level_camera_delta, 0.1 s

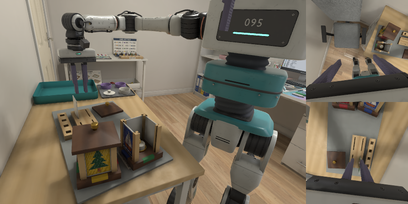R -286 263 672, 0 100 0, -83 0 -56, 24. L 187 -15 295, 0 100 0, -82 0 57, 128. Base. Camera 428, 3 40 91, 100 -7 0

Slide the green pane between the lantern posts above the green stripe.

R464516519500501500500 L500500500500500500500 B500500500
